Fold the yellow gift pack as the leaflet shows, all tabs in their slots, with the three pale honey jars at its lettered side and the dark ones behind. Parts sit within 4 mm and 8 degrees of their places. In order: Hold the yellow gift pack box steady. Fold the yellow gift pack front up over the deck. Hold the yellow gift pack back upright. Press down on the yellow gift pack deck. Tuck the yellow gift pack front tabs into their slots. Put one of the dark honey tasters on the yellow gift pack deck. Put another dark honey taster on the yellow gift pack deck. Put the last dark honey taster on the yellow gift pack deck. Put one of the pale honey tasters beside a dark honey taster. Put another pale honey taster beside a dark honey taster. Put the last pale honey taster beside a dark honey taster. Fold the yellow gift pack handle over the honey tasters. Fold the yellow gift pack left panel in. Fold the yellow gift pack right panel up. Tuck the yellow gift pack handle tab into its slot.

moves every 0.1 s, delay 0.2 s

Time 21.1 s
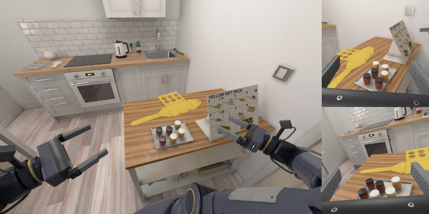C540 R566594336433507574574520565110e557544253 L451582309570507572571510430110e426549196 E475539

hold
E508501
E527503
E556506
E588509
E618512
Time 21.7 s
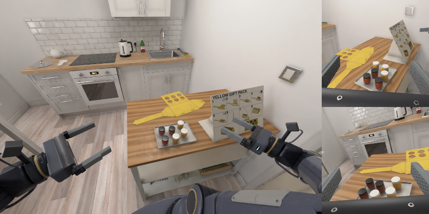C540 R572594333437507578577520560110e558544250 L455582312573507568567510426110e424548201 E478540

E641514
E658516
E664516
E661516
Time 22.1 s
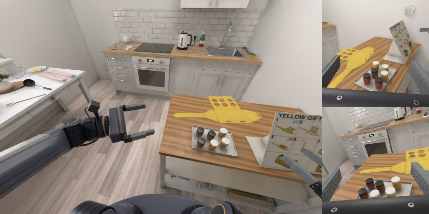C543 R611593287481507598596520517110e560543221 L498581324597507525524510403110e419548241 E506542

E650515
E629513
E602510
E569507
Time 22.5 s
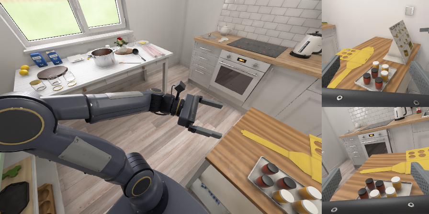C547 R622592207546507589586520454110e540542187 L555580306591507460459510409110e441546290 E544546

hold
hold
hold
hold
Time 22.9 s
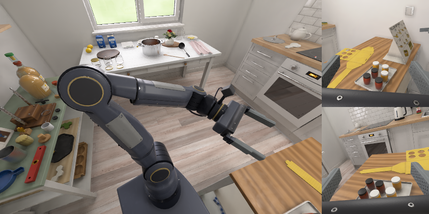C548 R609591173570507571569520430110e525541178 L575579287576507435435510425110e461546305 E561548

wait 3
B500501499
B500504496
B500508492
B500513488
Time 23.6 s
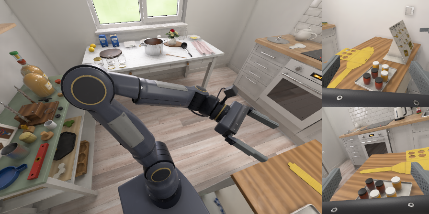C548 R608591172571507571568520430110e525541178 L575579286575507434434510426110e461546305 E562548

B501518484
B501523480
B501528475
B501532471
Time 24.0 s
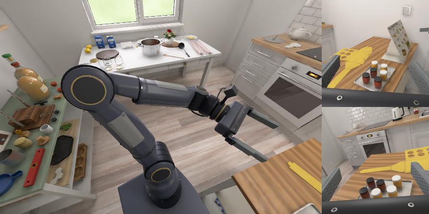C548 R608591172570507571568520430110e525541178 L575579287575507434434510426110e461546305 E562548

B502536467
B502539464
B503544460
B503547458
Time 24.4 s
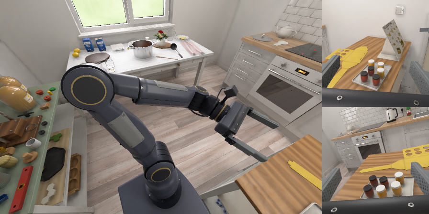C548 R608591172570507571568520430110e525541178 L575579286575507434434510426110e462546305 E562548

B503552452
B503555449
B504559446
B505562444
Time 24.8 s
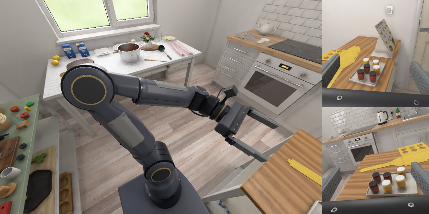C548 R608591172570507571568520430110e525541178 L575579286575507434434510426110e461546305 E562548

B505564442
B505567438
B505569437
L500500501 B505570436
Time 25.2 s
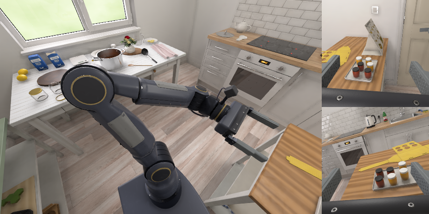C548 R608591172571507571568520430110e525541178 L575579287575507434434510426110e461546306 E562548

R501500500 B506574433
B506574432
B506577429
B506578429
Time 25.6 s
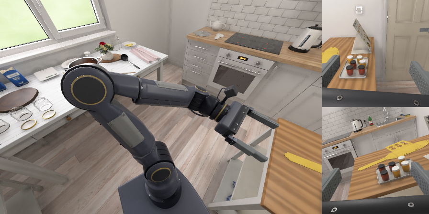C548 R608591172570507571568520430110e525541177 L575579286575507434434510426110e462546305 E562548

B506577430
B507578429
B507579427
B507578428
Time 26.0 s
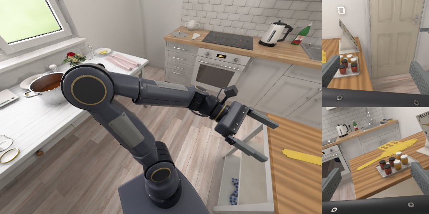C548 R608591172571507571568520430110e525541177 L575579286575507434434510426110e462546305 E562548

B507580427
B507579429
B506578429
B506575431
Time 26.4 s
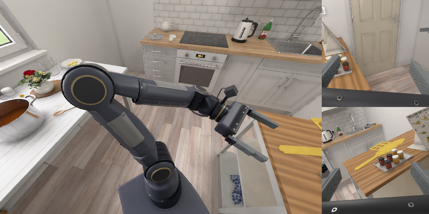C548 R608591172571507571568520430110e525541178 L575579286575507434434510426110e462546305 E562548

B506575431
B506573433
B505570436
B505568438
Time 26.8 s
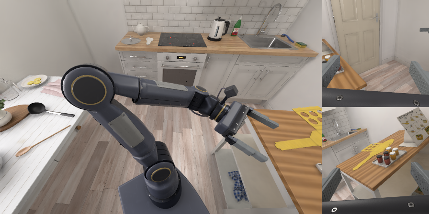C548 R608591172571507571568520430110e525541178 L575579287575507434434510426110e462546306 E562548

B505565441
B505562443
B504561445
B504557449
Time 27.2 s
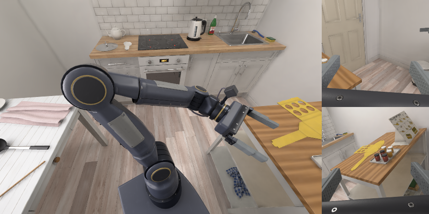C548 R608591172571507571568520430110e525541177 L575579286575507434434510426110e462546305 E562548

B503553452
B503549454
B503546457
B503543460
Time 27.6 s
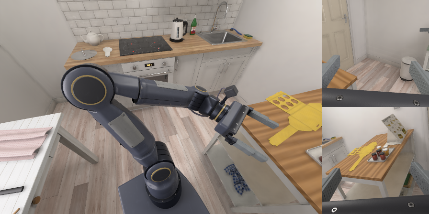C548 R608591172571507571568520430110e525541177 L575579286575507434434510426110e462546305 E562548

B502540464
B501534469
B501531472
B501526477
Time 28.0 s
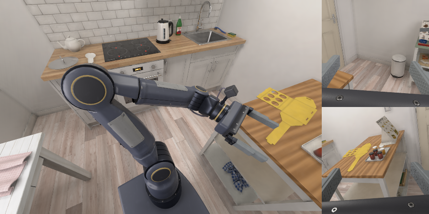C548 R608591172571507571568520430110e525541177 L575579286575507434434510426110e462546305 E562548

B501522481
B501517485
B501512488
B500507493
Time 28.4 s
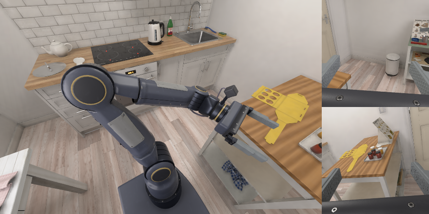C548 R608591172571507571568520430110e525541177 L575579286575507434434510426110e462546305 E562548

hold
B500503498
B500506495
B500511491
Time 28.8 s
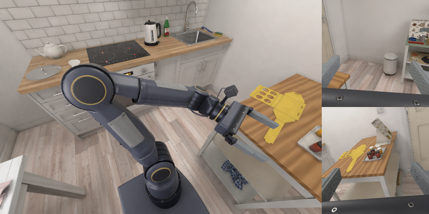C548 R608591172571507571568520430110e525541177 L575579286575507434434510426110e462546305 E562548

B500515488
B501520485
B501523482
B501528478
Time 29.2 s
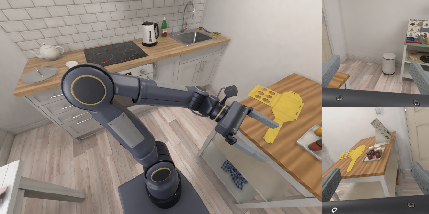C548 R608591172570507571568520430110e525541178 L575579287575507434434510426110e461546305 E562548

B501532475
B501536472
B501540469
B502544466
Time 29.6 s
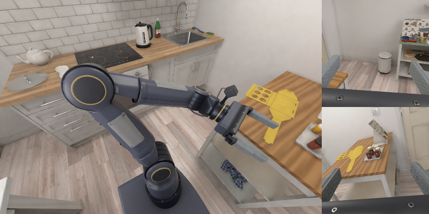C548 R608591172570507571568520430110e525541178 L575579287575507434434510426110e461546306 E562548

B502548462
B502551460
B503555457
B503559455
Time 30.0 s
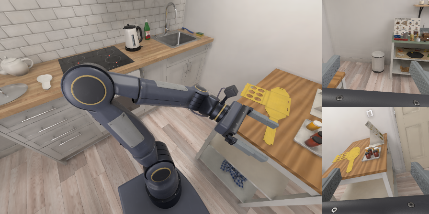C548 R608591172571507571568520430110e525541178 L575579286575507434434510426110e461546305 E562548

B503560453
B503562451
B504566448
B504568447
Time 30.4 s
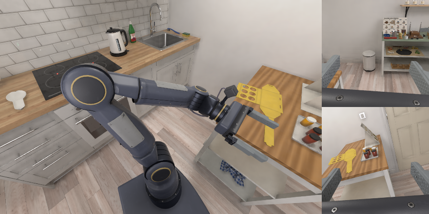C548 R608591172570507571568520430110e525541177 L575579286575507434434510426110e462546305 E562548

B504571444
B504572444
B505573443
B505575442
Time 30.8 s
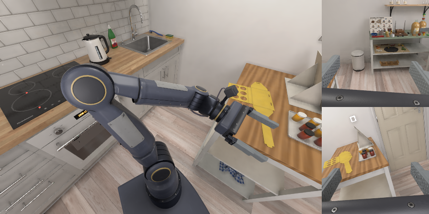C548 R608591172571507571568520430110e525541177 L575579286575507434434510426110e462546305 E562548

B505575441
B505578439
B505577440
B505579438
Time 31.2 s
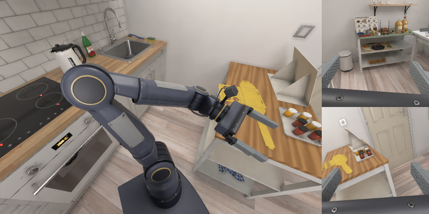C548 R608591172571507571568520430110e525541178 L575579287575507434434510426110e462546306 E562548

B505578438
B505578439
B505579438
B505577440
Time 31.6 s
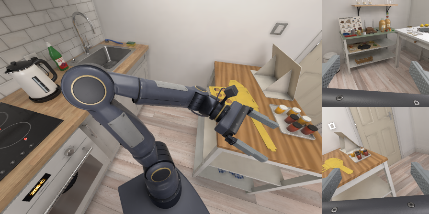C548 R608591172571507571568520430110e525541177 L575579286575507434434510426110e462546305 E562548

B505577440
B505578439
B505575441
B504574442
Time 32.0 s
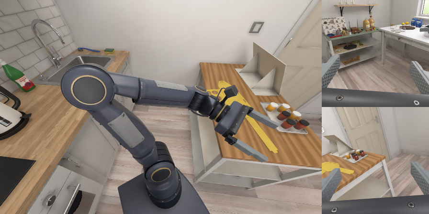C548 R608591172571507571568520430110e525541178 L575579287575507434434510426110e462546306 E562548

B504572444
B504570445
B504568447
B504565449
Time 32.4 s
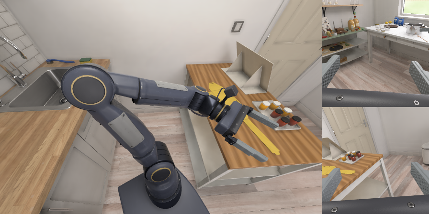C548 R608591172571507571568520430110e525541177 L575579286575507434434510426110e462546305 E562548

B504563451
B503560453
B502556456
B502553458
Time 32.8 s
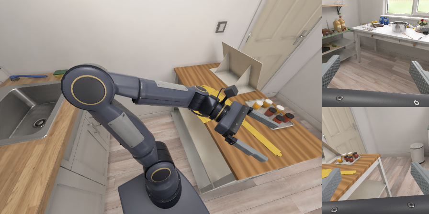C548 R608591172571507571568520430110e525541178 L575579286575507434434510426110e462546305 E562548

B503552460
B502547464
B502543466
B502539469
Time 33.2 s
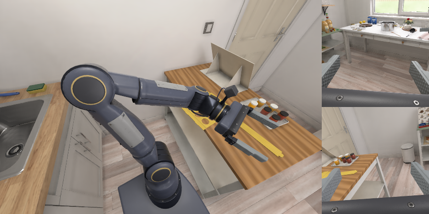C548 R608591172571507571568520430110e525541177 L575579286575507434434510426110e462546305 E562548

B501536472
B501531476
B501528478
B501523482
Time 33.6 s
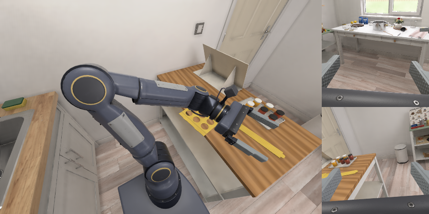C548 R608591172571507571568520430110e525541177 L575579286575507434434510426110e462546305 E562548

B500519485
B500515488
B500511491
B500506495
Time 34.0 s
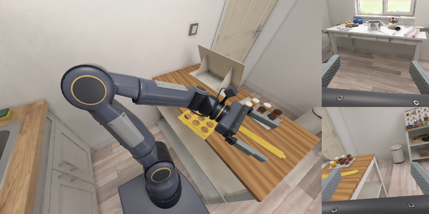C548 R608591172571507571568520430110e525541177 L575579286575507434434510426110e462546305 E562548

hold
hold
hold
hold
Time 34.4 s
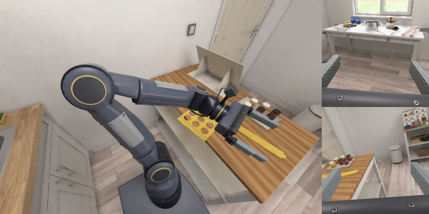C548 R608591172571507571568520430110e525541177 L575579286575507434434510426110e462546305 E562548

hold
B501504501
B503513502
B506525504
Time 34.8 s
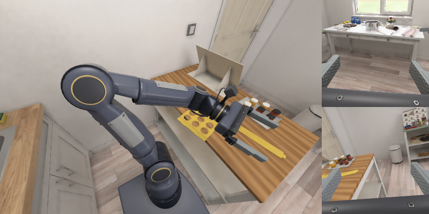C548 R608591172571507571568520430110e525541177 L575579286575507434434510426110e462546305 E562548

B509537506
B512547508
B513554509
B514559509
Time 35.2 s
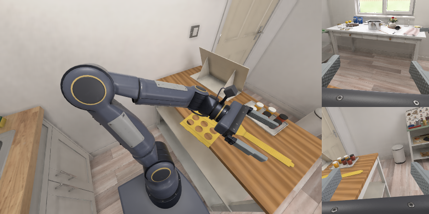C548 R608591172570507571568520430110e525541176 L575579287575507434434510426110e462546303 E562548

B515565510
B516567511
B516567511
B515563510
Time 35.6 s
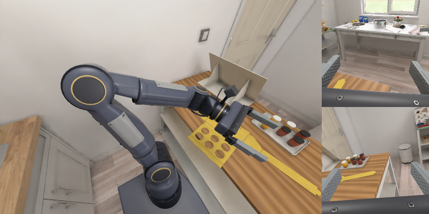C548 R608591172570507571568520430110e525541174 L575579287575507434434510426110e463546302 E562548

B514558509
B513552508
B511544507
B508534506
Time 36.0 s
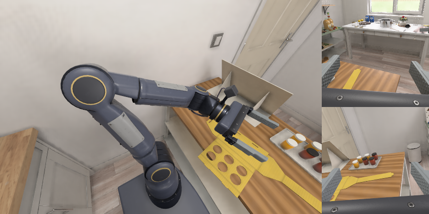C548 R608591172571507571568520430110e525541174 L575579286575507434434510426110e463546302 E562548

B505522504
B502511502
hold
hold
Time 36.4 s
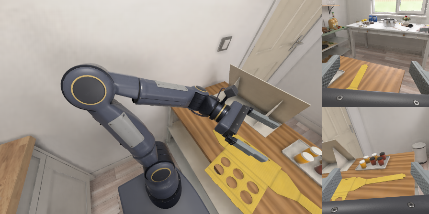C548 R608591172571507570568520430110e525541176 L575579286575507434434510426110e462546304 E562548

hold
hold
E499500
E487501
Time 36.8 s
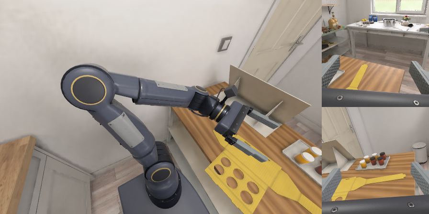C548 R608591172571507571568520430110e525541178 L575579286575507434434510426110e462546305 E562548

E463502
E429504
E396507
E370508
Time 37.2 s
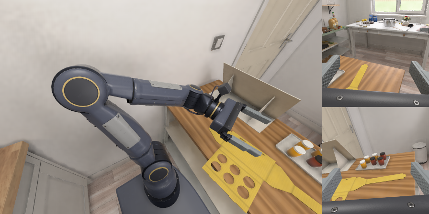C549 R613591181565507576574520435110e529541180 L571579292580507440440510421110e456546302 E558548

E355509
E354509
E368509
E393507
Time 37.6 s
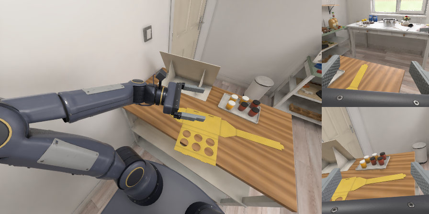C550 R624591245517507598596520482110e552540202 L531578320599507489488510401110e427545270 E527550

E428505
hold
hold
hold
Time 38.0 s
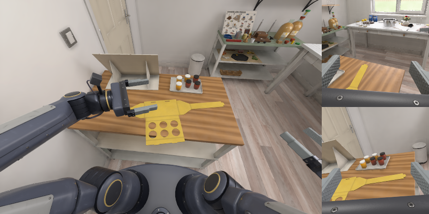C552 R607590296474507596595520524110e560540227 L491578325594507532531510406110e418545236 E502552

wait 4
L500500500
L502503502498499501500
L505507506496498501500
L509512509494497502500
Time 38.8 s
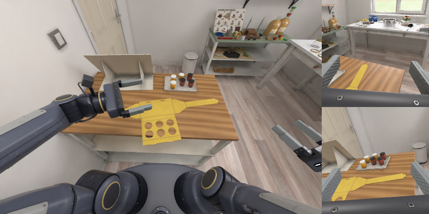C552 R605590300471507595594520527110e561540229 L488578324593507535535510407110e418545233 E500552

L512518513491496503500
L515524515488495504500
L517529516487494506500
L519534516485492507500
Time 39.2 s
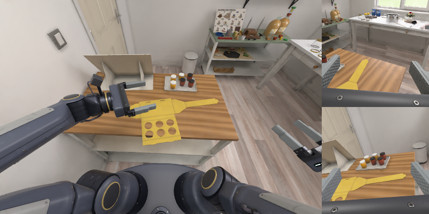C552 R605590300471507595594520527110e561540229 L491583328592513538538503408110e418543237 E500552

L520539516483491507500
L521544513482489508500
L520548510481488509500
L519551505481488510500
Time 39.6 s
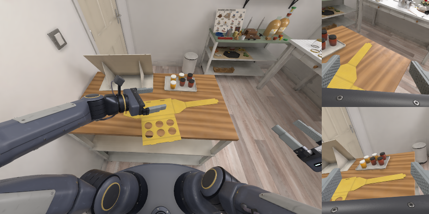C552 R605590300471507595594520527110e561540229 L499597335586529543548487413110e420541248 E500552

L516552500482487510500e508500541
L514552495482486511500e507503543
L510551490483486512500e507506544
L508547486485486512500e510507544
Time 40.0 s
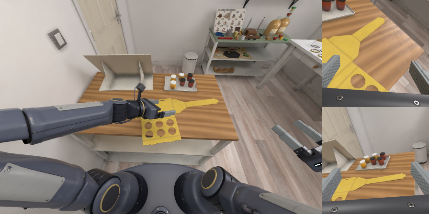C552 R605590300471507595594520527110e560540229 L508617337572552545564473428110e423540264 E500552

L504546481486486513500e511510544
L500540478488486512500e512512543
L497534476489487512500e512514540
L494529476491487512500e512516539
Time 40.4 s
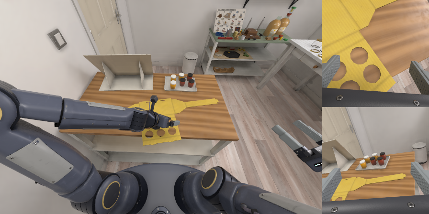C552 R605590300471507595594520527110e560540229 L511638332552574544582472450110e427543283 E500552

L492524476493488512500e512518537
L490518477495489511500e512519534
L489513478496490510500e511518531
L489509480497492509500e510518527
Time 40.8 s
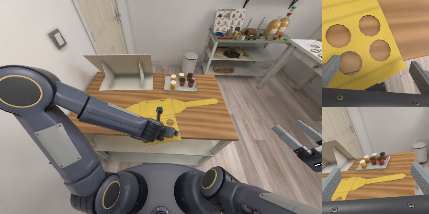C552 R605590300471507595594520527110e560540229 L509650322530586541593481470110e432549299 E500552

L490506483499493508500e511517524
L490503486499494507500e509517521
L491501489500495505500e507514517
L493500491500496504500e506512513
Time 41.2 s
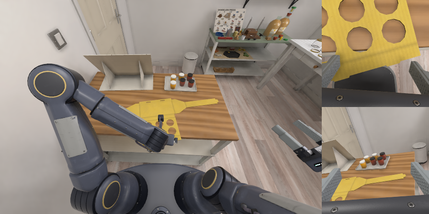C552 R605590300471507595594520527110e560540229 L505655314514591540598493482110e436557310 E500552

L495500493500497503500e505509509
L496500496500498502500e503506506
L497500498e502503503
Le500501501
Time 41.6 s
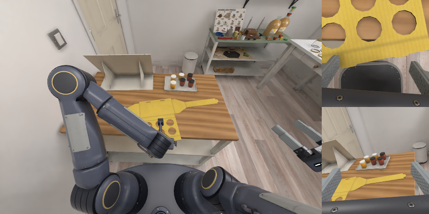C552 R605590300471507595594520527110e560540229 L502655310505591540599499489110e439562316 E500552

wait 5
L499499499
hold
hold
hold
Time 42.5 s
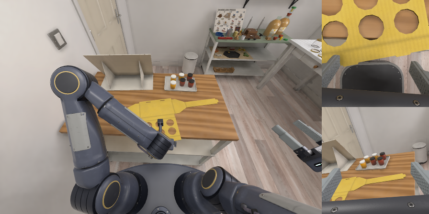C552 R605590300471507595594520527110e560540229 L502655310505591540599500489110e439562317 E500552

R483507512495495497484 L500499500500500500460
R467515525490490494500 L500499500500500500460
R459519531488487492500 L499500500500500500460
R460520531488486492500
R460521531489485492500 L499500499500500500460
